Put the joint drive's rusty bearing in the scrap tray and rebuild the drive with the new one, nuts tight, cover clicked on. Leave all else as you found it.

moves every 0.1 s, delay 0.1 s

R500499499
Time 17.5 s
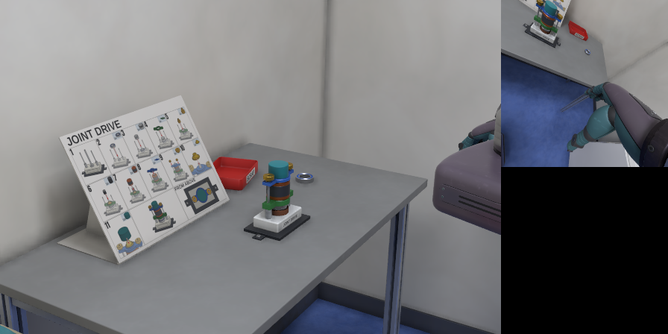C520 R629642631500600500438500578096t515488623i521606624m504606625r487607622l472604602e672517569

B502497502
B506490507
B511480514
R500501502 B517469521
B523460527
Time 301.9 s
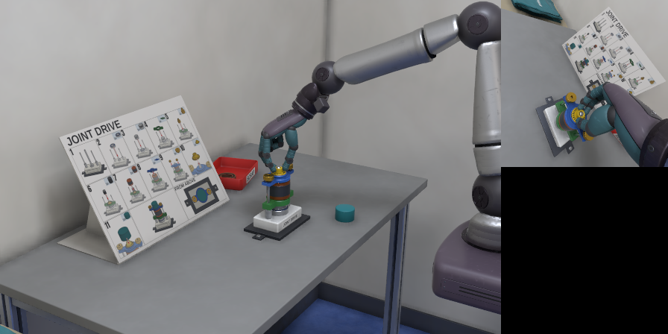C520 R516647654500600500400500496013t515531624i524560625m506558625r490542556l478541551e619562629

R502488500t500478500i500524500m500527500r500499504l501497503
R506482501t500469500i500532500m500532500r501497505l501498505
R514479502t500474500i500527500m500527500r500499506
R528484506
R544493509r500501503l500500502
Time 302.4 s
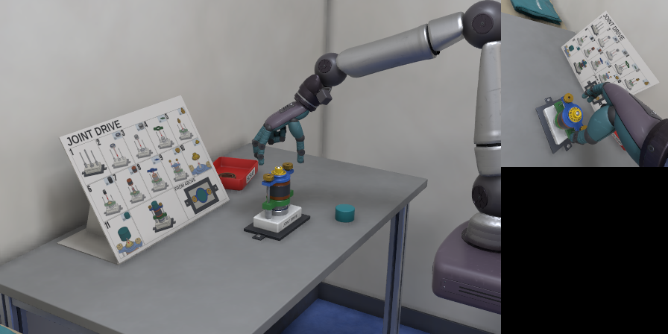C520 R518642654500600500400500496083t515498625i524596626m506595626r490540562l479539556e621560626

R557504513r500500502
R564512514r500500502l500500502
R566521514
R563529514r500500501l501500502
R555539512
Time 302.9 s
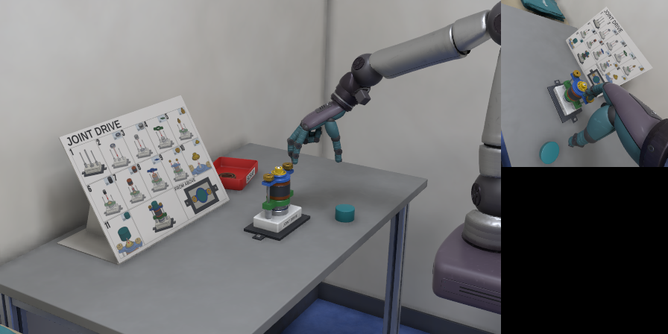C520 R541645659499600500400499496089t515495624i524599626m506598625r490540566l478539558e630557613

R545547510
R533550507
R522549504
R513542502
R507535501e504507532
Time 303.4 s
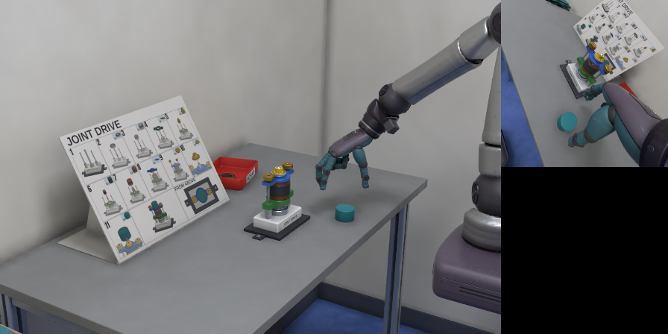C520 R557664662500600499400499496089t515495624i524599626m506598625r490540566l479539560e631558616

R503525500e504506525
R502517500e503505518
Re501502509
R501503500
hold
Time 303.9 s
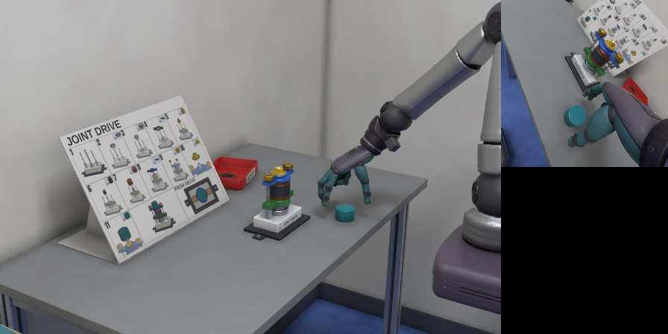C520 R558673663500600499400500496089t515495624i524599626m506598625r490540566l479539560e633560626

hold
R501511499t500506500i500495500m500494500
R501521499t500512500i500489500m500488500
R501524499t500511500m500488500
R501517500t500511500i500490500m500488500
R500508500t500511500i500490500m500488500
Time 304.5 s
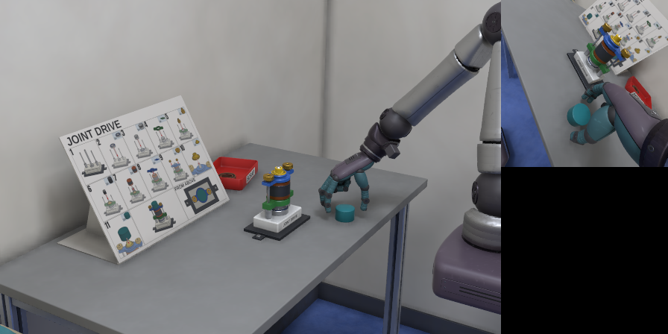C520 R558678663500600499400500496069t515505625i524589626m506588625r490540566l479539560e633562631

R500503500501500500500t500511500i500490500m500488500
Rt500510500i500489500m500488500
Rt500509500i500487500m500489500
Rt500504499i500497499m500497499
Rt501521495i499493498m500490496r500500498l500500498
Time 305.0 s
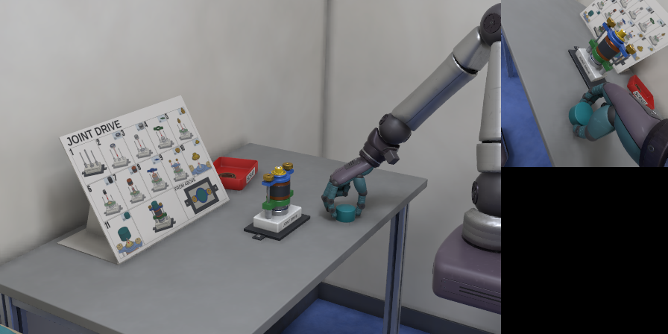C520 R558680663500600500400500496043t515516625i524574626m506573626r490540566l479539560e633563634

Rt503531491i498490496m499487494r500500497l500500497
R501498499t503531491i498487497m499485494l501500497
R501494499t503533490i498485496m499483493r500500497l501501497
R501487499t503536488i498482496m500481493r500500497
R500475500t502534489i498483496l500500498
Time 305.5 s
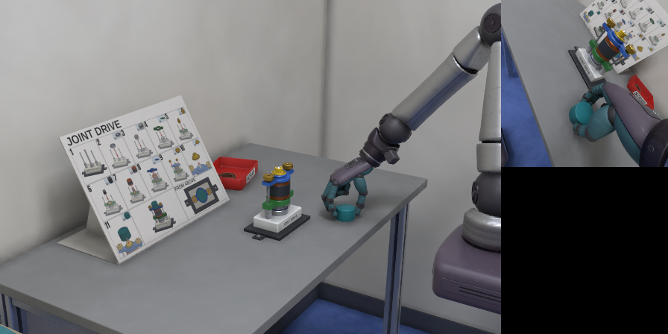C520 R558680663500600500400500496040t516519624i524574625m505573625r490540563l479539556e633562633

R498462500t501526493i499487498m500486496r500500497l500500498
R494448499i499488498l500500498
R489439497r500501497l500501498
R479436494t501526493m500486495l500501498
R470438492t501530491i498485497m500484494r500501498
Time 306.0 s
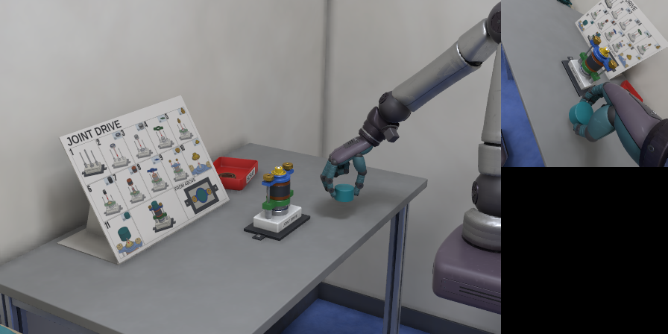C520 R556664662500600500400500496040t516519624i524574625m505573625r490540559l479540553e632558617

R458446490t502534489i498483496m500482493r500501498l500501499
R449455488t501527493i498487497m500485495l500501499
R443466487t501526493i498488497m500486495r499501499
R440475486r499502499
R443483487
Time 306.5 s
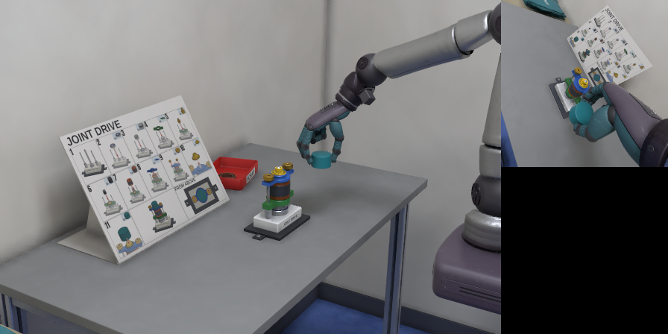C520 R539643659500600500400500496040t515519624i524574625m505573625r490542556l478542551e630557612

R449489488
R459497490t502528492i499487497m500485495
R469503492t502527493
R481507495t501526493i499488498
R491508497
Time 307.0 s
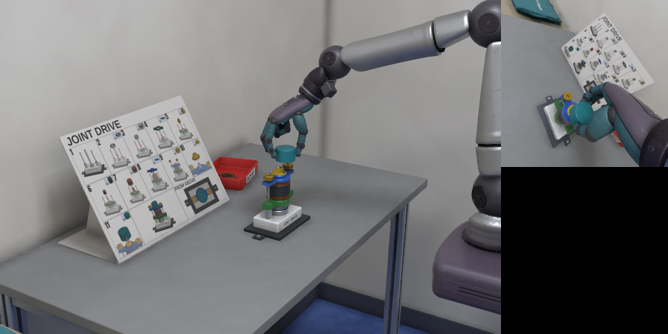C520 R519639654500600500400500496040t515519624i524574625m505573625r490543556l478542551e623560624

hold
hold
hold
R501500500
hold
hold
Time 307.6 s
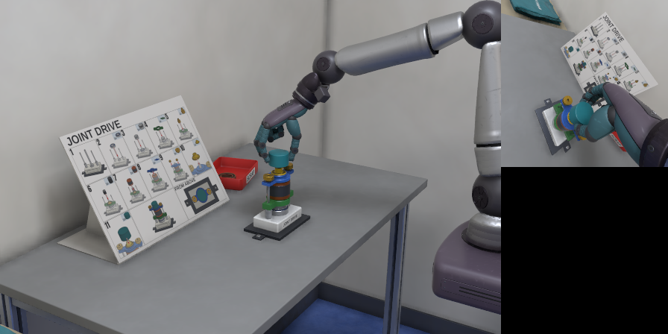C520 R516641654500600500400500496040t515519624i524574625m505573625r490543556l478542551e621561626

R501501500
R501503500
R501508500
R501512500
R501514500
R502513500
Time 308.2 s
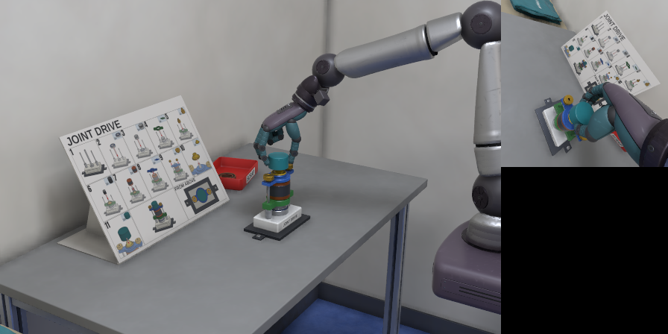C520 R516644654500600500400500496040t515519624i524574625m505573625r490543556l478542551e620561627

R501510500
R501507500
hold
hold
hold
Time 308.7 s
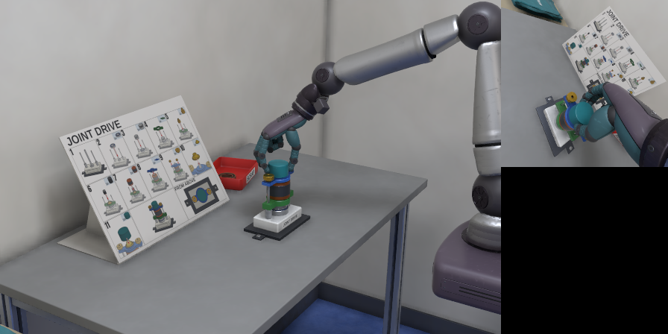C520 R516648654500600500400500496040t515519624i524574625m505573625r490543556l478542551e619562629

R501503499
R501507499
R502509499
R502511500t503530491i498486497m501484494
R502511500t503534489i498484496m500482494
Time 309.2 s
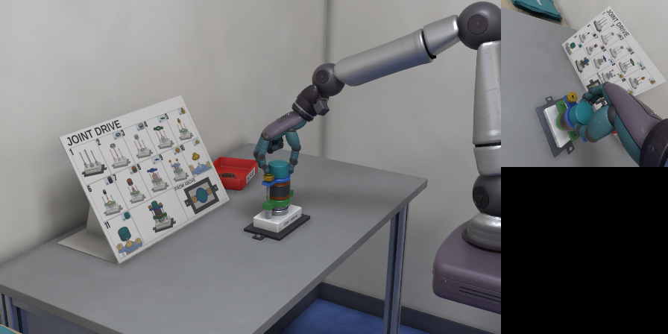C520 R516649654499600500400499496040t514519624i524574625m505573625r490543556l478542551e619562629

R502510500t504538487i498482496m500480493
R502505500t504538487m499481494
R502500500
R502497500m500481493
R501495500
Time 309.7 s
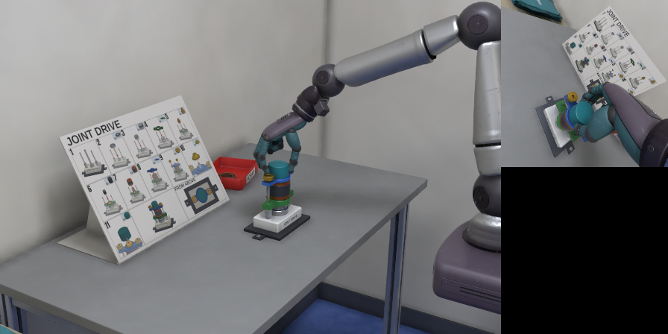C520 R516649654500600500400500496039t515519624i524574625m505573625r490543556l478542551e619562629

R501495500
Rt503535489i498483496m499482494
Rt503536488m499481493
Rt504538487i497482495m499480493
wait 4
R502497500t503534489i498483496m501482493
R502498500t501516497i499492499m500492498
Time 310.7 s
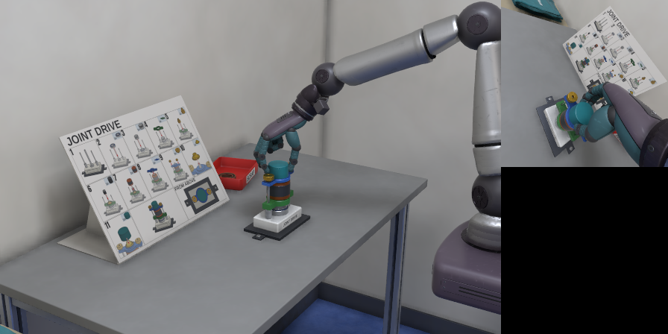C520 R516648654500600500400500496040t515519624i524574625m506573625r490543556l478542551e619562629

R502499500t500499500i500501500m499500500
R502498500t500497500i500503500m499502500
R502494500t500496500i500504500m500504500
R501488500t500488500i500512500m501512500r500499502l500499501
R501476500t500483500i500518500m501519500r500498506l501498505
R502465499t500487500i500513500m501514500r500499504l500499504
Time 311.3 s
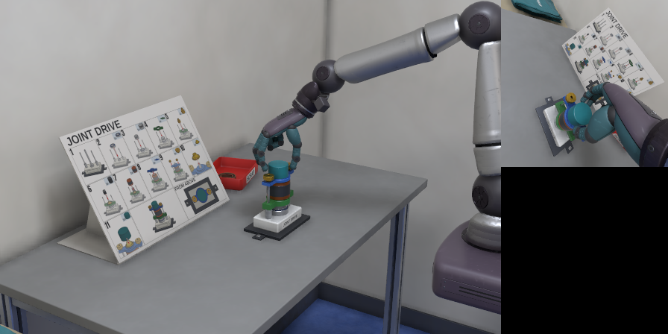C520 R516646654500600500400500496058t514510624i524583626m505582626r490542557l478541551e620561628

R509455495r500497504l500499503
R517453490r500498504l501498503
R526460484t501500500l501498503
R532470481
R532481481r500500502l500500501
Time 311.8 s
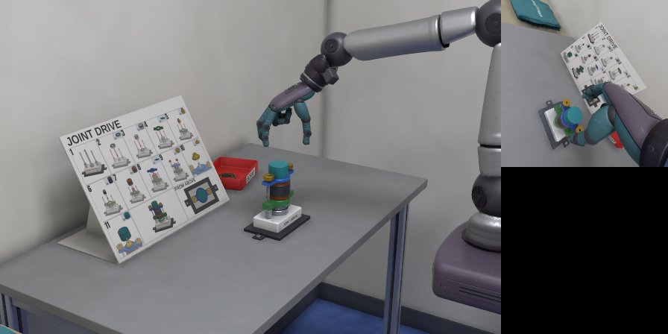C520 R521629650500600500400500496078t515500624i524593626m506593626r490539564l479538558e625558618

R527486483r500501502l500501501
R520491488
R514494492l501501501
R508497496
hold
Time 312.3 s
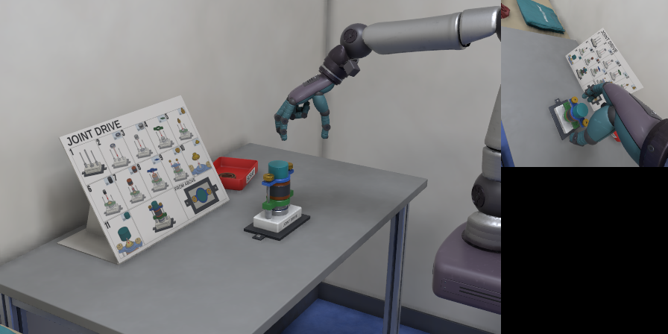C520 R530625644500600500400500496078t515501624i524593626m506593626r490540566l479539559e630557602

hold
hold
hold
hold
hold
